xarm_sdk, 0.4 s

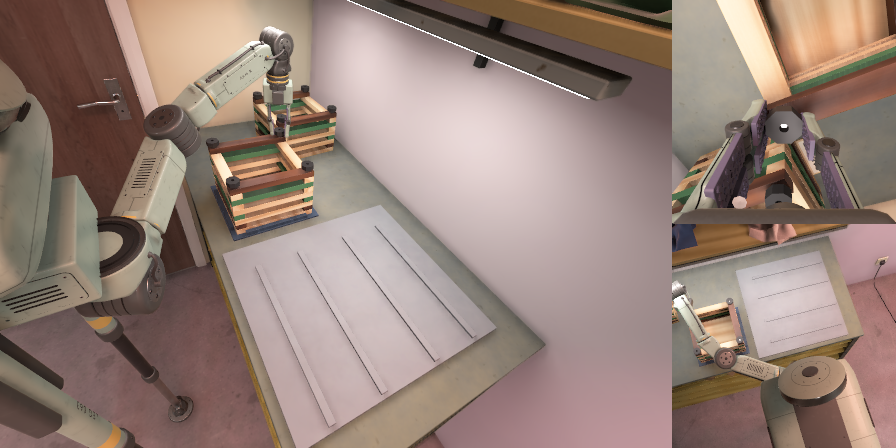R 699 426 189, 0 0 -100, -92 38 0, 32. Base. Camera 357 -448 674, 41 59 -69, 86 -49 10
arm.set_servo_cartesian([698.7, 426.3, 188.6, -179.9, 0.1, -112.4])
arm.set_gripper_position(227)
base.move(0.0, 0.0, 0.0)

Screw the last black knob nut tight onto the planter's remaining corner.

arm.set_servo_cartesian([697.6, 426.2, 188.6, -179.9, 0.1, -113.4])
arm.set_gripper_position(321)
base.move(-0.1, -0.1, 0.0)
